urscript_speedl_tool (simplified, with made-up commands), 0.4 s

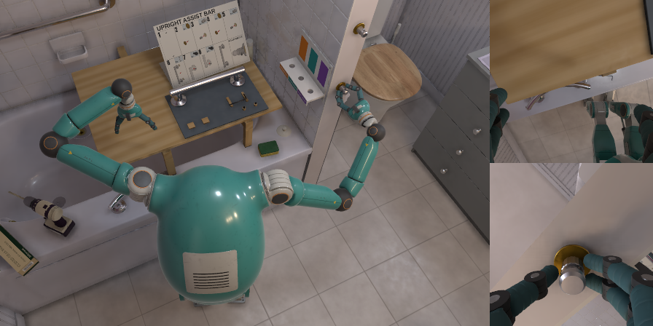R 440 1310 1169, -42 -2 91, -63 72 -28, 26, tips 0 -22 146, 12 21 147, -12 21 147. L -415 1356 998, 0 100 0, 100 0 7, 126, tips 0 75 145, 12 -74 147, -12 -74 147. Base. Camera 2329, 2 85 53, 100 -2 0

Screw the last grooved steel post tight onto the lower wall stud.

right: speedl(in_tool([-0.004, 0.001, 0.000, 0.00, 0.00, -2.18]), a=5)
right: rq_move(203)
right: set_thumb([0.000, 0.000, 0.000])
right: set_index([0.000, 0.000, 0.000])
right: set_middle([0.000, 0.000, 0.000])
left: speedl(in_tool([0.000, 0.000, 0.000, 0.00, 0.00, 0.00]), a=5)
left: rq_move(0)
left: set_thumb([0.000, 0.000, 0.000])
left: set_index([0.000, 0.000, 0.000])
left: set_middle([0.000, 0.000, 0.000])
set_base([0.000, 0.000, 0.000])
